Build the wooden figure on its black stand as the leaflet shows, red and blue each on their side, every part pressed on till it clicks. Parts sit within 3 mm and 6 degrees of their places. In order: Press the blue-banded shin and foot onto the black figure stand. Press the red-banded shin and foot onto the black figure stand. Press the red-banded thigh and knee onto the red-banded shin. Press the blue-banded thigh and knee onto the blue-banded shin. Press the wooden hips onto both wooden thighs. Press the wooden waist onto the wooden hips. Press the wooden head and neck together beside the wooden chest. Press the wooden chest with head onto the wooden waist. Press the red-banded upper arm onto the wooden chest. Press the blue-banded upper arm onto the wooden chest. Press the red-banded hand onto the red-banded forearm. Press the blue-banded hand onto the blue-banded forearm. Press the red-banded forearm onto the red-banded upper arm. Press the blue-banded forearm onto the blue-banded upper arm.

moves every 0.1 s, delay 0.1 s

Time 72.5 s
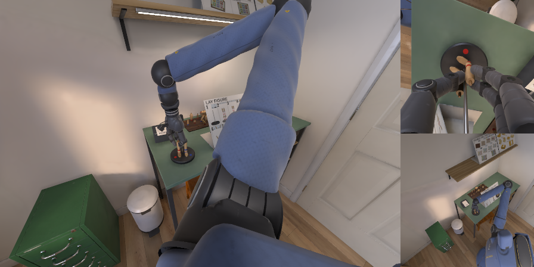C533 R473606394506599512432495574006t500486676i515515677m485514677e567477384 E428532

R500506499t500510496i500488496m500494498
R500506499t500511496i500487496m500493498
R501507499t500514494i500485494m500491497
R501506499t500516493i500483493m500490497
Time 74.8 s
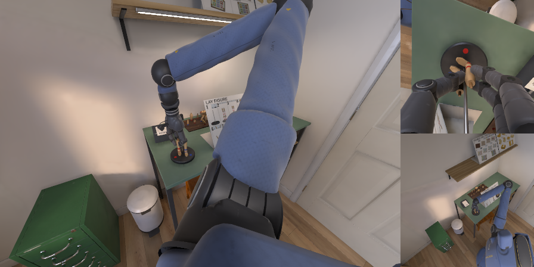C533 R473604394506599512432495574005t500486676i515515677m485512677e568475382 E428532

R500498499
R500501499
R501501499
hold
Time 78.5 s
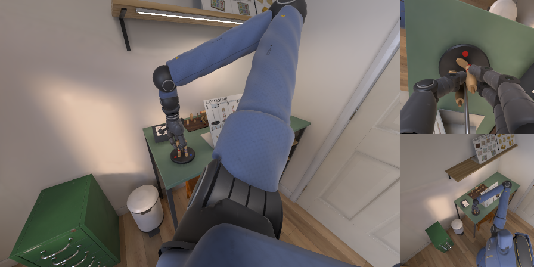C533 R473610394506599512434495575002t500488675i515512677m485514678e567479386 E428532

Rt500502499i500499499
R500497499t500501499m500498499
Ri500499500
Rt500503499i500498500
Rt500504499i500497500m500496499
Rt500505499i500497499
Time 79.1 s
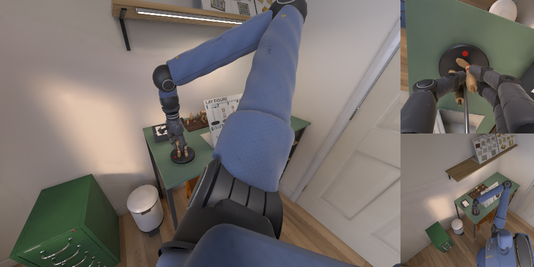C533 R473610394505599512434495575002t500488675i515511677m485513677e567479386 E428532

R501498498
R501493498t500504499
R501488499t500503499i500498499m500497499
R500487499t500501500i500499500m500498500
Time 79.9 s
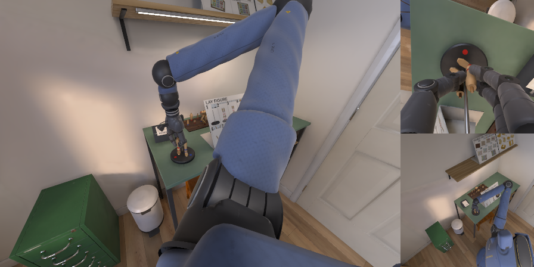C533 R473606394505599512434495575003t500488676i515512678m485514678e568477384 E428532

R500500499
hold
hold
R501499498498497499500i500500499m500499500
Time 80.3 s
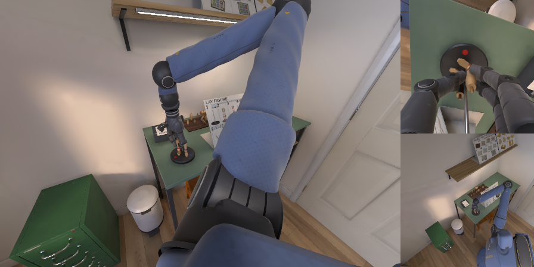C533 R473606394505599512434495575003t500487677i515512678m485514678e568478384 E428532

R501500498497494499500
R501501498t500500499
R501502499499499500500
R501503499i500500501
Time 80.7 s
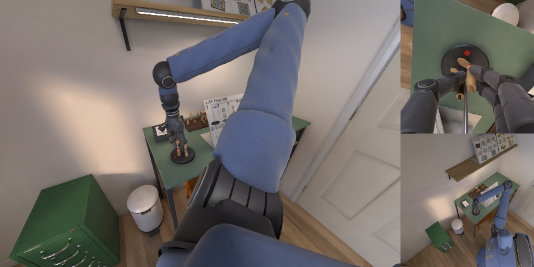C533 R473607393506599509431498572003t500487676i515512677m485514678e568478385 E428532

R500503499t500501500
R500503498t500503500i500498500m500498499
R500503498
Ri500499499
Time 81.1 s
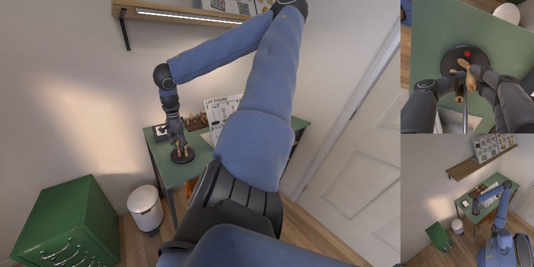C533 R473609393506599509431498572003t500488676i515512678m485514678e568480386 E428532

Rt500501499
R501499499i500499500
hold
Rt500501500m500499500
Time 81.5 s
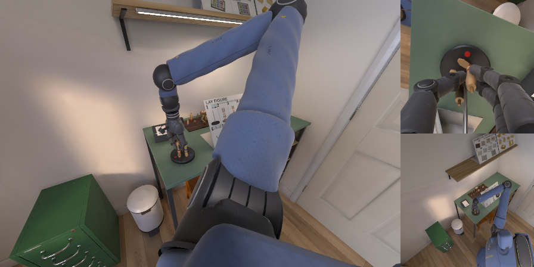C533 R473609393506599509431498572003t500487676i515512678m485514678e567480386 E428532

R501499499500499500500
R501500499t500501500
R500501499500498500500
R500501499
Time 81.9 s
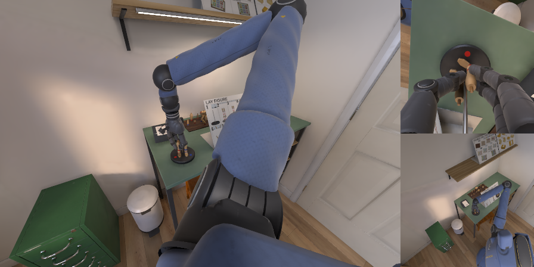C533 R473610394507599509429498571003t500487677i515512678m485514678e567480387 E428532

hold
R501500499
hold
Ri500500499
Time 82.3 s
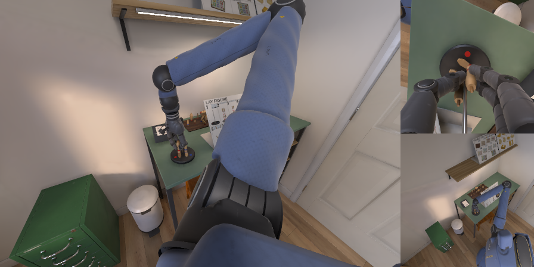C533 R473610394507599510429498570003t500487677i515512678m485514678e566480387 E428532

Rt500497500i500503500m500502500
Rt500491500i500509500m500507500
Rt500488500i500512500m500510499
Rt500490500i500512500m500509499
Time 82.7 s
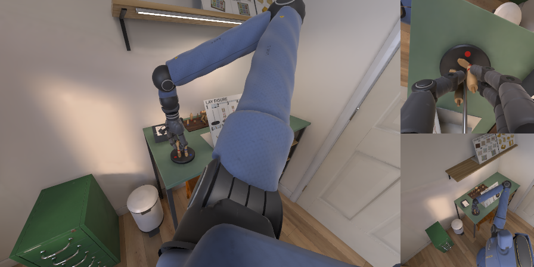C533 R473610394507599510429498570012t500482677i515515678m485518678e566480387 E428532

Rt500494500i500510500m500507499
Ri500507501
Ri500502500m500502500
Ri500499500m500499500
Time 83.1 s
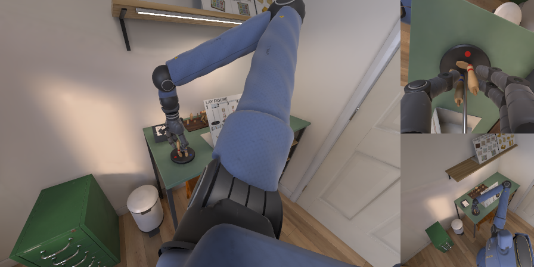C533 R473610394507599510429498570030t500474677i515527678m485526677e566480387 E428532

Ri500498500
Rm500499501
hold
hold
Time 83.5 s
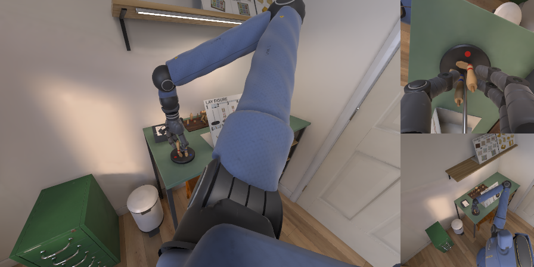C533 R473610394507599510429498570028t500474677i515525678m485525678e566480387 E428532

Rm500499500
hold
hold
hold
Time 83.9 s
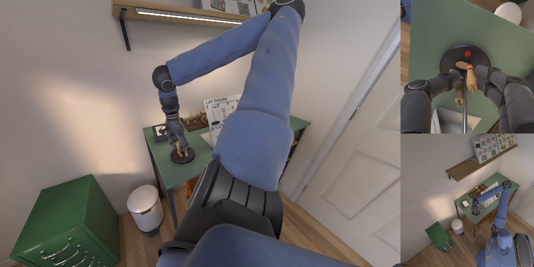C533 R473610394507599510429498570028t500474677i515525678m485525678e566480387 E428532

Rt500505500i500495500m500494500
hold
Rt500505500
Rt500505500i500495500m500494500
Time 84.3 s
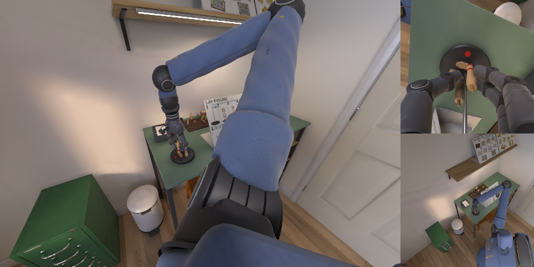C533 R473610394507599510429498570019t500479677i515521678m485520678e566480387 E428532

Rt500505500i500495500m500494500
Rt500505500m500494500
Rt500505500i500495500m500494500
Rt500505500i500495500m500494500
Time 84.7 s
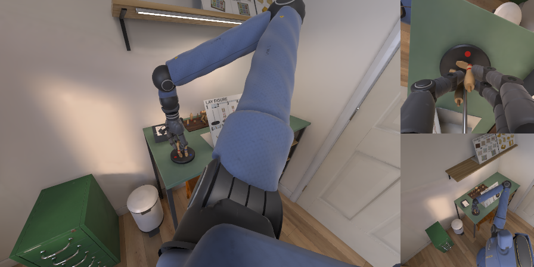C533 R473610394507599510429498570008t500484677i515516678m485514679e566480387 E428532

Rt500501500i500495500m500499500
Rt500503498i500498499m500496498
Rt500508496i500495497m500493496
Rt500514494i500491496m500489495
Ri500491496
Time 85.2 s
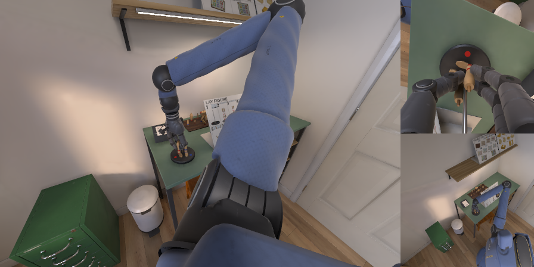C533 R473610394507599510429498570004t500486676i515514678m485511678e566480387 E428532

hold
Ri500490496m500492497
Ri500489496
hold
R501498499
R501495498
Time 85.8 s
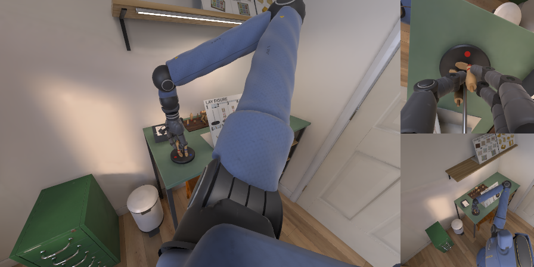C533 R473610394507599510429498570000t500489675i515514678m485509677e567480387 E428532

R501491498e505496495
R501489499
R501489498t500510496
R500493498t500506497i500492497m500495498
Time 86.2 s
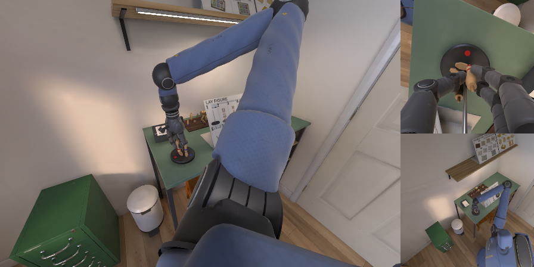C533 R473607393506599509429498570000t500489675i515514678m485509677e568477384 E428532

hold
Rt500508496i500490496m500493497
Rt500507497i500492497m500495498
Rt500505498i500494497m500496498
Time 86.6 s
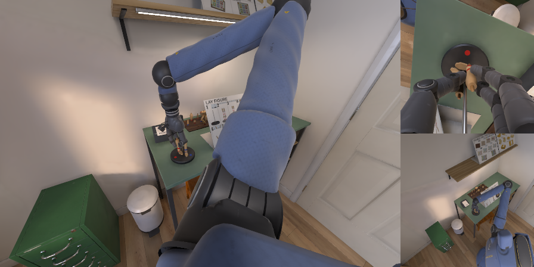C533 R473606393506599509429498570001t500488675i515514678m485509677e568477384 E428532

R500500498t500504499i500494498m500497499
R500502498i500495498
R500504498t500503499m500498499
R500504499
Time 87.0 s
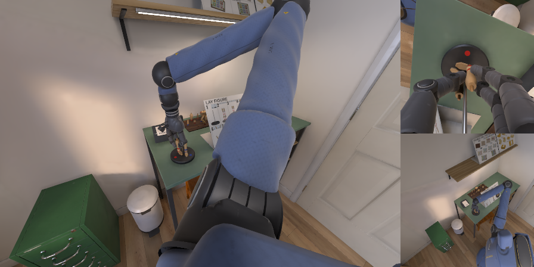C533 R473607393506599509429498570002t500488676i515515678m485509677e567478385 E428532

R500504499
R501504498i500496499
R501502498
R500501499
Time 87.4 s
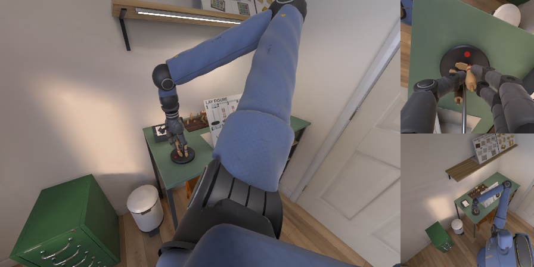C533 R472609393506599509429498570002t500488676i515515678m485509677e567479386 E428532

hold
hold
hold
Rt500497499i500497499m500499500
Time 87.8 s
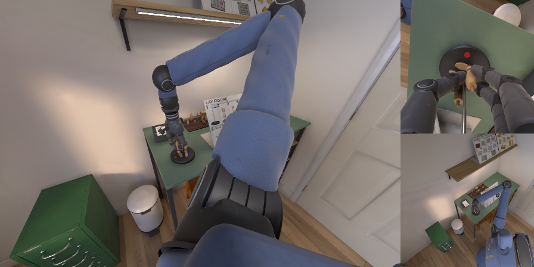C533 R472610393506599509429498570002t500488676i515515678m485509677e566479386 E428532

hold
hold
R501498498t500497499i500498499
Rt500497500i500499500
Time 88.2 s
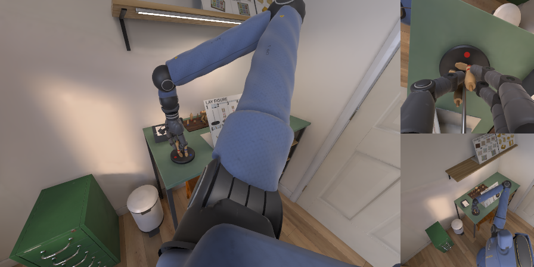C533 R472610393506599509429498570004t500484675i515514678m485508677e566479386 E428532

Rt500496500
hold
hold
hold
R502499500
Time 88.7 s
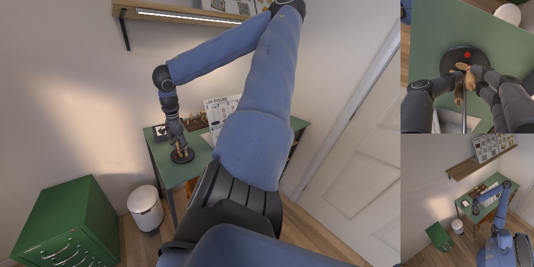C533 R472610393506599509429498570008t500481675i515514678m485508677e566479386 E428532

hold
R502498500
hold
hold
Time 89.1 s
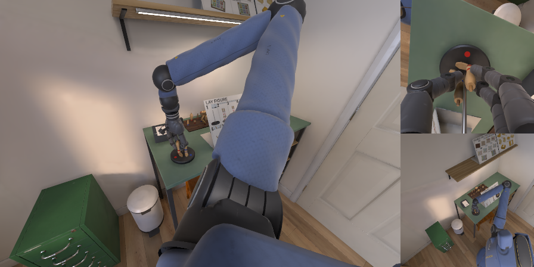C533 R473610394507599509429498570008t500481675i515514678m485509677e567479386 E428532

hold
Rt500497501i500499500
Rt500500501i500499500
Rt500499500i500502500m500502500
Rt500498499i500503500m500503500
Rt500496499i500505500m500505500
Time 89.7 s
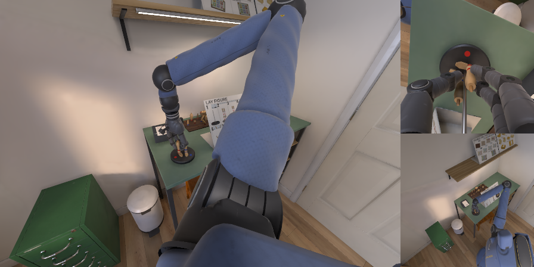C533 R473610394507599509429498570011t500479675i515516678m485510677e566479386 E428532

Rt500493500i500509500m500512500
Rt500496501i500509499m500517500
Rt500499501i500508499m500518500
Rt500500501m500514500
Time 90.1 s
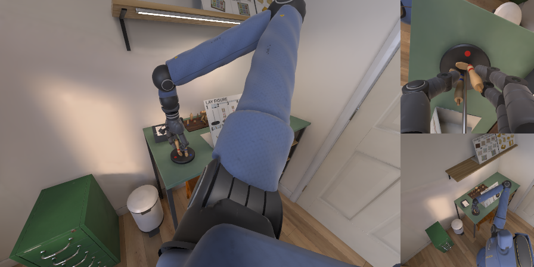C533 R473610394507599509429498570029t500474676i515526678m485524677e566479386 E428532

Ri500501500m500505501
Rt500500501i500498501m500497501
Rm500495501
hold
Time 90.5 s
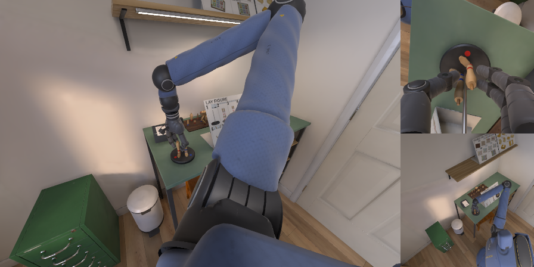C533 R473610394507599510429498570031t500474676i515527678m485528678e566479386 E428532

hold
Rm500499500
hold
R501497499499499501500
